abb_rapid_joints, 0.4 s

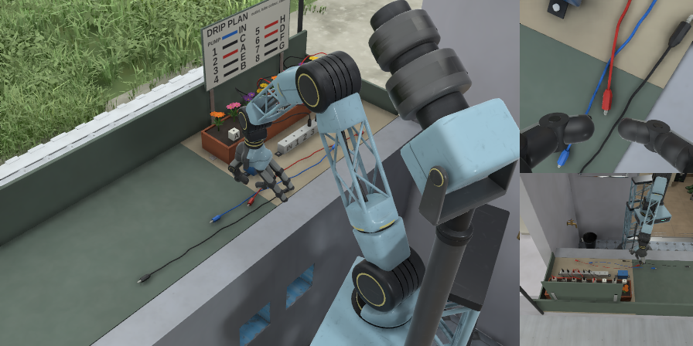R joints 22 27 -9 111 7 40 140, 604 -294 997, 5 -1 -100, -99 -9 -5, 23, tips 0 -24 158, 30 124 157, 0 22 160, -30 125 157. Torso joints 517. Camera -88 957 2276, 36 -67 -65, -88 -47 0
MoveAbsJ [21.9,26.8,-8.5,111.0,7.4,39.9,139.6], vmax, fine, tool0;
g_MoveTo 22.6;
Set_thumb [0.0,-24.1,158.0];
Set_index [30.3,124.4,156.9];
Set_middle [0.0,21.7,159.9];
Set_ring [-30.3,124.7,156.9];
Set_torso [516.9];

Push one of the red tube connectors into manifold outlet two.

MoveAbsJ [24.2,32.0,-6.8,108.8,12.0,42.8,137.9], vmax, fine, tool0;
Set_thumb [0.0,-24.1,158.3];
Set_middle [0.0,21.7,160.0];
Set_ring [-30.3,124.1,156.5];
